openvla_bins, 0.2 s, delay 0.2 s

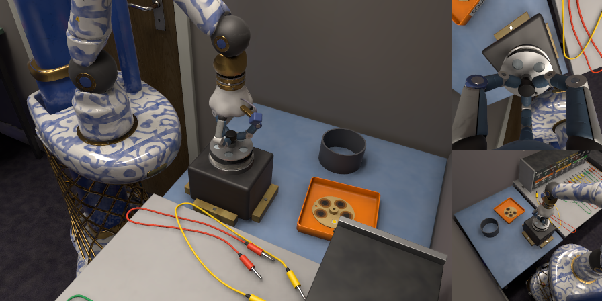R 12 -24 917, 1 75 66, -100 4 -3, 21, tips 0 -19 131, 16 9 132, -16 9 132. Base. Camera 1516, -1 -76 -65

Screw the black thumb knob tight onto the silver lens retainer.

128 128 128 128 132 131 12 128 128 128 128 128 128 128 128 128 128 128 128
